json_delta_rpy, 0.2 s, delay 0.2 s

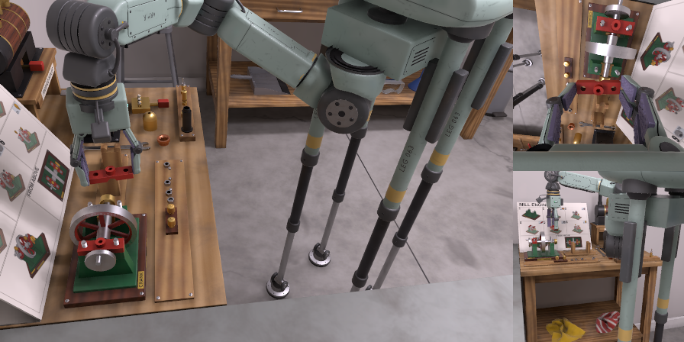R 729 -119 174, -1 0 -100, 91 -42 -1, 72. Base. Camera 955 425 666, -56 -51 -65, -73 68 9

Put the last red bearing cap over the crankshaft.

{"arm": {"position": {"x": 3.9, "y": -0.7, "z": -9.6}, "rotation": {"roll": -0.1, "pitch": 0.2, "yaw": -1.5}, "grip": 0.53}}
